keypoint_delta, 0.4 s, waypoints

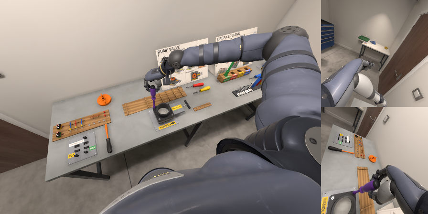R -40 496 432, -1 100 2, -97 -1 25, 20, tips 15 27 124, 25 65 126, 6 59 124, -10 43 56, -22 42 51. L -506 151 99, -65 54 53, 63 0 78, 96, tips 15 12 123, 21 -106 124, 4 -106 125, -13 -107 122, -28 -104 102. Base. Head -22 57. Camera 1614, 0 84 54, 100 0 0

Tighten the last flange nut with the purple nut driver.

R502504500480500490523501506t503522493i497484495m500493497r500500500l501499500 L500500501 B500500500 E501499
